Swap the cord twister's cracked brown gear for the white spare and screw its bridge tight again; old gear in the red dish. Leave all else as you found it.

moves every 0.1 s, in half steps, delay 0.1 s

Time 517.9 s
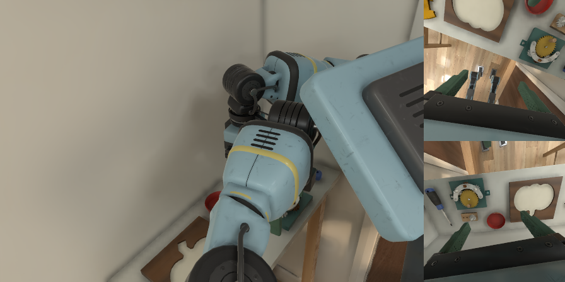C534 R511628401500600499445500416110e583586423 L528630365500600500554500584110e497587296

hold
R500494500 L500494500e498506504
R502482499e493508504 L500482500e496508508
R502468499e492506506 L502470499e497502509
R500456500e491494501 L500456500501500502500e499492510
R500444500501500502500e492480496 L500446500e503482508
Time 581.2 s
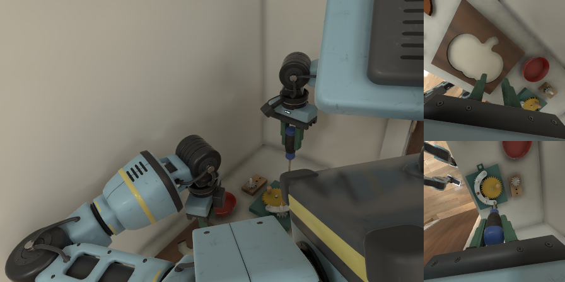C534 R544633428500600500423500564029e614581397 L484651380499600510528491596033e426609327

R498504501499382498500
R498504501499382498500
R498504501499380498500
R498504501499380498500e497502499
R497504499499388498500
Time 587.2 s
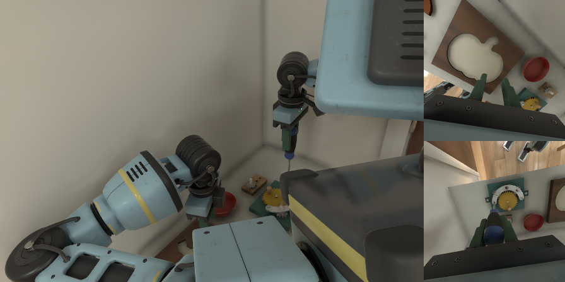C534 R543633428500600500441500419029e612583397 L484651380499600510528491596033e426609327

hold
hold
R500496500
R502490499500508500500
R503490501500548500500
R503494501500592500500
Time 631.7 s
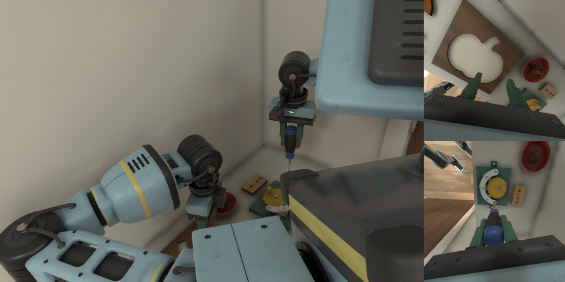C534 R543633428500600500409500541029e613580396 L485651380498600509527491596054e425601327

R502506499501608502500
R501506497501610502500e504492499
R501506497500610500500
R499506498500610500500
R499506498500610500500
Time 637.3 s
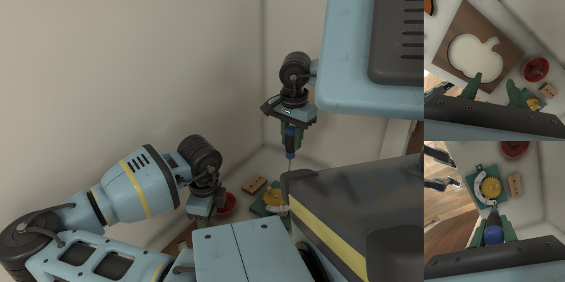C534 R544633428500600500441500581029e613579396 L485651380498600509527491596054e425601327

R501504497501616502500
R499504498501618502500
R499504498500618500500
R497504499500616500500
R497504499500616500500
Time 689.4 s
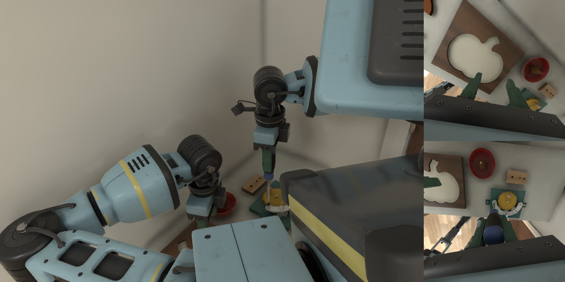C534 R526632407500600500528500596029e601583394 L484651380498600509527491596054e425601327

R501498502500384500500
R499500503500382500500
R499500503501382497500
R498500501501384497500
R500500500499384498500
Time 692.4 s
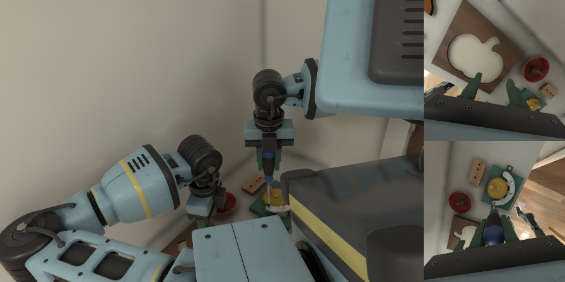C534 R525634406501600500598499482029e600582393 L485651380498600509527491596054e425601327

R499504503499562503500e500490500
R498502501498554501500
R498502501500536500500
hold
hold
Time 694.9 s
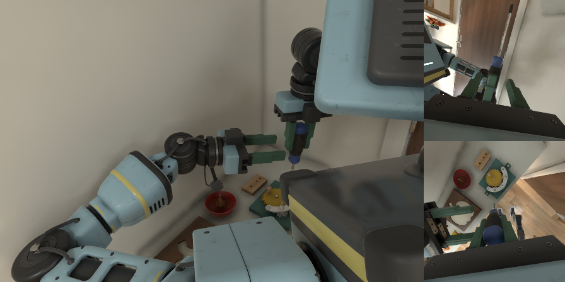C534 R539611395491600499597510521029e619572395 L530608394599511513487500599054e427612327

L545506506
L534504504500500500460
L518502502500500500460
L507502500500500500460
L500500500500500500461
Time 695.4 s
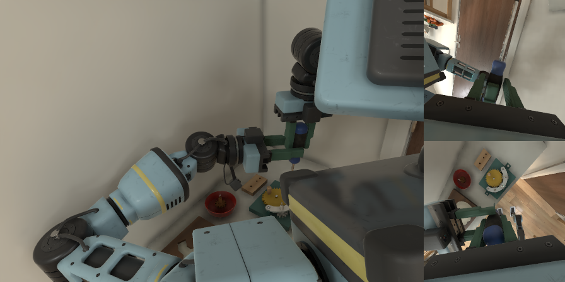C534 R539611395491600499597510521029e619572395 L539609395599510513487500599034e431614335

hold
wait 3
R501500502500500500531
hold
R500500500
hold
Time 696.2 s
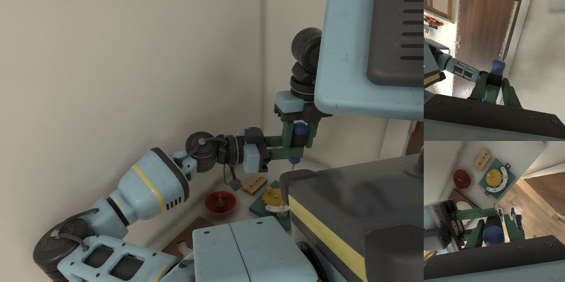C534 R539611395490600499597510521049e619573395 L539609395599511513487500599033e431614335

hold
hold
R500492500
R503476501
R504456499
R507436500
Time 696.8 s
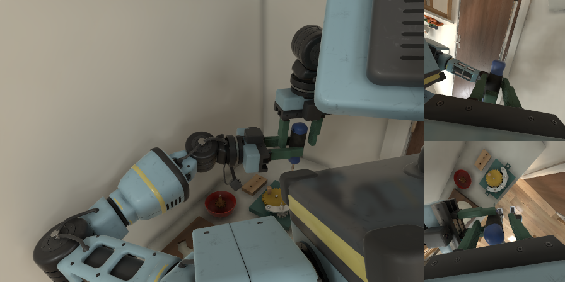C534 R539608395490600498597510521060e619571395 L539609395599511513487500599033e431614335

R508430494500502500500
R512434482500504500500e509448482
R517452465500506500500e518446481 L504506507502502506500
R520476446500510500500 L512518521505504516500
R518494447498512501500 L519532540513508530500
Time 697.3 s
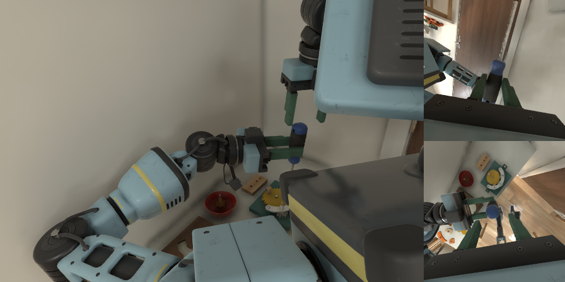C534 R542592391490600499598510519060e620560391 L540610396599512512488499599033e431613336

R514500460498508501500 L527546559517512544500
R508502476497504499500 L531554573521512553500
R502502489499502498500 L533560579524514561500e570436591
L531562580525514563500e583432589
L530560581525514563500e591436579
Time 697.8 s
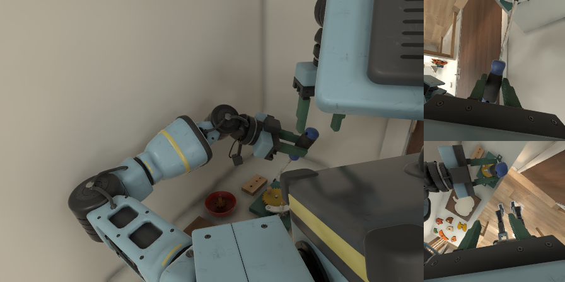C534 R545591382490600499599510512060e623557390 L547623412587550507503481598033e444603355

L529560584525514563500e602444571
L529558584525514563500e614452564
L528556582525514560500e626456556
L525558582524514558500e632470544
L521558572521512551500
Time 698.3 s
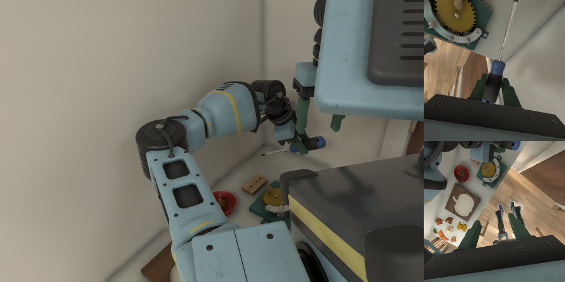C534 R545591382490600499599510512060e623557390 L554639434547587512532470590033e473589374

L516564554516510539500
R500500500 L510570537512506528500
L507576522507504517500
L504580509
L501582502
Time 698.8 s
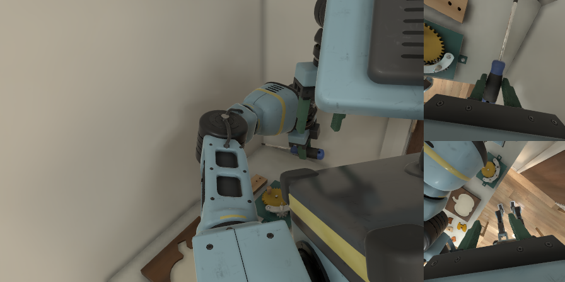C534 R545591382490600499599510512060e623557390 L558656448517596522549473583033e498592379

L502572499
L502554499
L500538500
L500526500
L500516500501500502500
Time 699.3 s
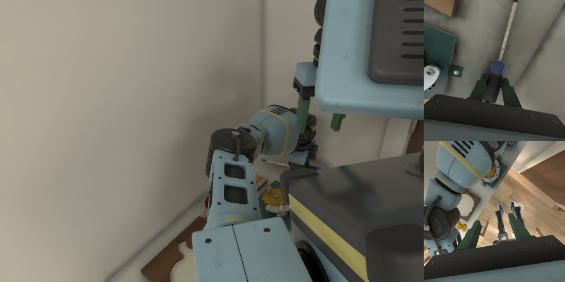C534 R545591382490600499599510512060e623557390 L558673448517596522549473583033e501602379

L500506500
hold
hold
hold
L500506500500500500515
hold
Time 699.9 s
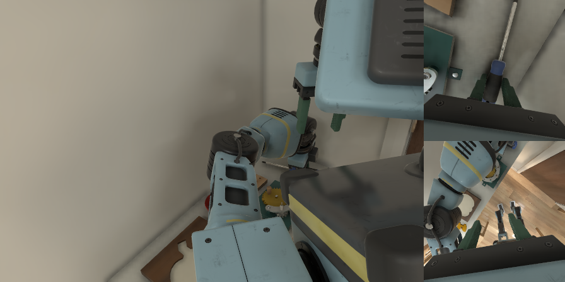C534 R545591382490600499599510512060e623557390 L558675448516596522549473583033e502603379

hold
hold
L501500497
L501486497
L499464498
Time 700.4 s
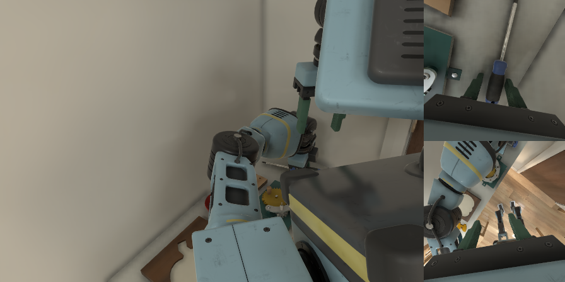C534 R545591382490600499599510512060e623557390 L558675449516596522549472583048e502603379

L499436498
L500420493500500500504
L502414477
L506420458500500500509
L504430445e461442495
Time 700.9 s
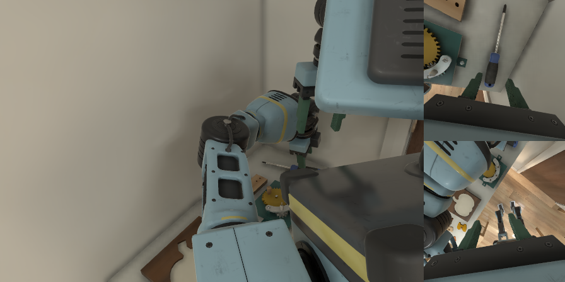C534 R545591382490600499599510512060e623557390 L559658446516596523549472583052e497592379

L504440440e463444491
L504456452
L503470469
L502486484
L501496494497500499503
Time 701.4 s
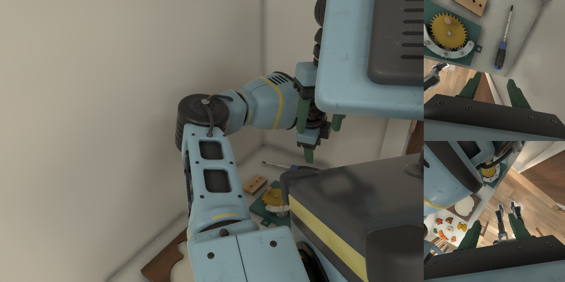C534 R545591382490600499599510512060e623557390 L560643433516596523549472582058e488580377

hold
L500502500
hold
hold
hold
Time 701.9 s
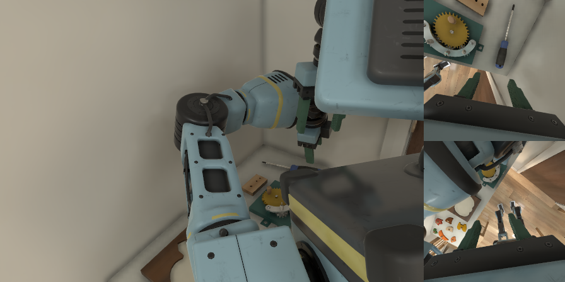C534 R545591382490600499599510512060e623557390 L560643433517596522549473583061e488580377

hold
hold
hold
hold
hold
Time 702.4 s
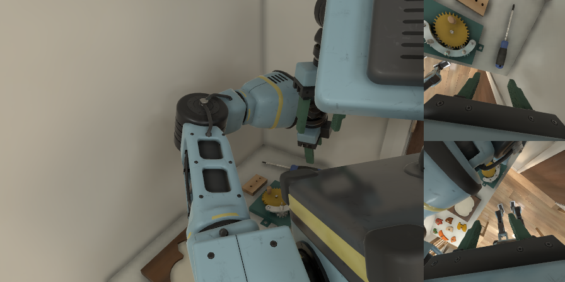C534 R545591382490600499599510512060e623557390 L560643433517596522549473583061e488580377

done
